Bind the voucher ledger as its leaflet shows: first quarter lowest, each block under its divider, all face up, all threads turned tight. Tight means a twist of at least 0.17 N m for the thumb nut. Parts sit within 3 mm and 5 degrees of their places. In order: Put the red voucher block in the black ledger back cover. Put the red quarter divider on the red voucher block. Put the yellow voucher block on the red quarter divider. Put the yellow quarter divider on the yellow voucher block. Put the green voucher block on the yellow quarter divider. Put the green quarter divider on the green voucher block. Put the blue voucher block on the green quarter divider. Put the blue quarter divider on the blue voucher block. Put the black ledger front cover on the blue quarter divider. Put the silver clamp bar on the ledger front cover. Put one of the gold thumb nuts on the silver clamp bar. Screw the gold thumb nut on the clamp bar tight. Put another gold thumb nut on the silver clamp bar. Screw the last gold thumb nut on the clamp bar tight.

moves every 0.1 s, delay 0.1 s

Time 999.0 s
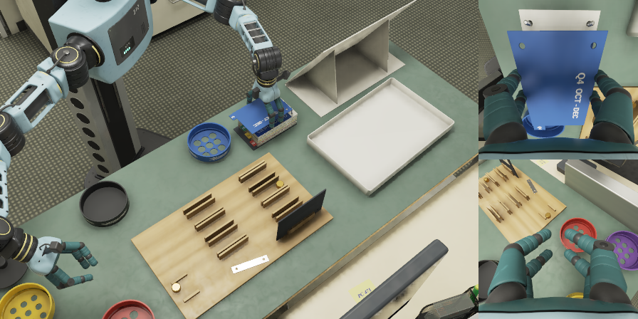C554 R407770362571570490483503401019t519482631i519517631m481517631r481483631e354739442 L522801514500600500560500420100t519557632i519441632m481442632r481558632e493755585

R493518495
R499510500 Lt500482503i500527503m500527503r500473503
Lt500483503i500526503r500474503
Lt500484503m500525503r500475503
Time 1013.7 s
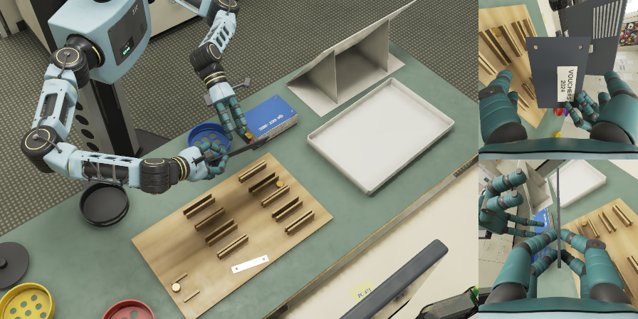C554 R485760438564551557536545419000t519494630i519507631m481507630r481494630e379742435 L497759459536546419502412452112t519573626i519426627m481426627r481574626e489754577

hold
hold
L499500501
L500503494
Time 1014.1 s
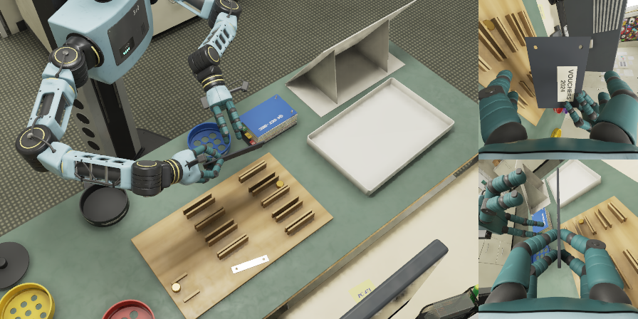C554 R484760437565551556535545418000t519494630i519507631m481507630r481494630e378742435 L496759458535545418501412452112t519573626i519426627m481426627r481574626e489754576

L501508486501499500500
L503512477
L505514474501498501500
L505513476
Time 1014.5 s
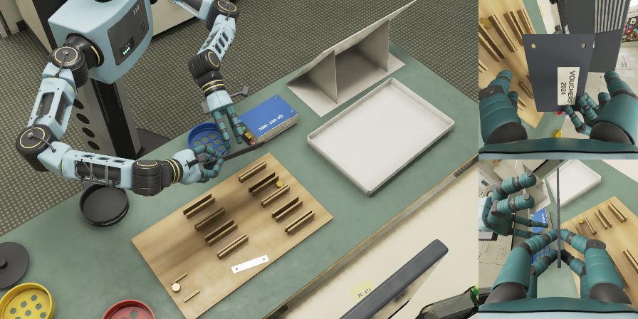C554 R484760437565551556535545418000t519494630i519507631m481507630r481494630e378742435 L498763451536547419502413451112t519573626i519426627m481426627r481574626e486754570

L505510483e489493485
L504506491
Lt500497503i500506504m500506504r500495504
Lt500491504i500512504m500512504r500489504
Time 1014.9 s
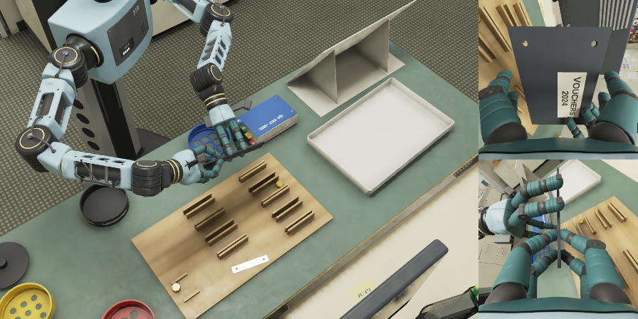C554 R484760437565551556535545418000t519494630i519507631m481507630r481494630e378742435 L499766446536547419503413451112t519573626i519427627m481426627r481574627e483752566

L499499501500500499500t500489504i500512504m500512504r500488504
Lt500497501i500506502m500506502r500494502
L499499501500500500500t500485505i500523505m500523505r500476505
Lt500479505i500534504m500533504r500466505
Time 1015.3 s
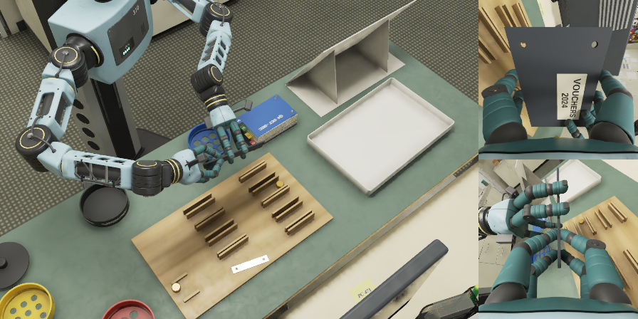C554 R484760437565551556535545418000t519494630i519507631m481507630r481494630e378742435 L499766446536547420503413451112t519565630i519436631m481437631r481565630e483752566

Lt500478504i500534503m500534503r500465504
Lt500477504i500537503m500537503r500462504
R498498501t500519489i500467477m500469478r500530479 Lt500478504i500536503m500536503
R493494497t500507497i500487494m500488494r500511494 Lt500479504i500534503m500534503r500465504
R487489491t500499500i500501500m500501500r500499500 Lt500480504i500533503m500533503r500466504
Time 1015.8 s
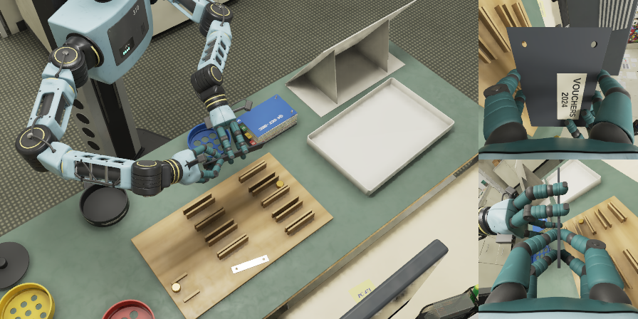C554 R483759436565551556535546418000t519493631i519508631m481508630r481493630e378742435 L499765446536547419503413451107t519562631i519439632m481439632r481563631e483752566

R480483484t500497500i500503500m500503500r500497500
R475479479t500496500i500504500m500505500r500496500 L503501505501499500500t500481504i500532503m500531503r500467504
R475480479t500490500i500508499m500509500r500491500 L504504515505498503500
R479483483m500508500 L508509528510496507500i500531503r500468504
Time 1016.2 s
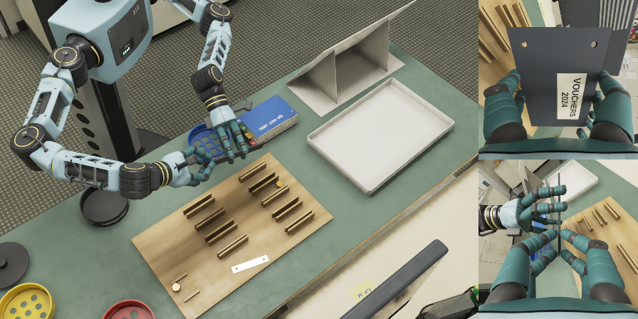C554 R475753429565551556535545418012t519486631i519514631m481515631r481487631e374741436 L500767448536550421505414448107t519562631i519439632m481439632r481563631e483752567

R486489489i500505499m500505500 L513515545516494512500
R493494496i500502500m500501500 L518520558521492516500
L521523566525490518500m500531503
L521525569526490519500
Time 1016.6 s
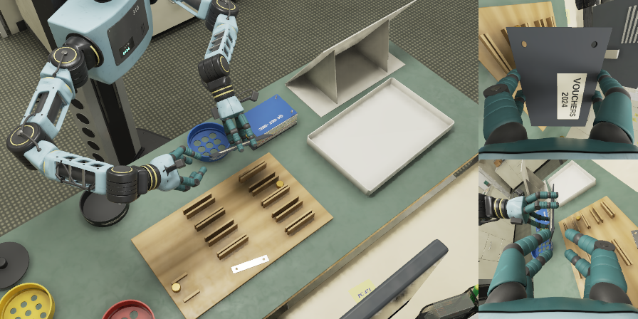C554 R473751427565551556535545418019t519482631i519518631m481518631r481483631e373740436 L505773464534569436522428434107t519562631i519439632m481439632r481563631e489752574

L521525569527490519500
L521525569527490520500
L522525569527490520500
L522526570527489520500
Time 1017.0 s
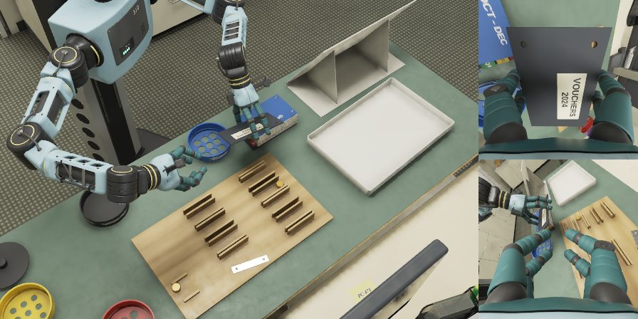C554 R473751427565551556535545418019t519482631i519518631m481517631r481483631e373740436 L514784490520593468545462419107t519562631i519439632m481439632r481563631e493751582

L522526569527489519500
L521527566526490519500
L516528552521492515500
L510529535514495510500
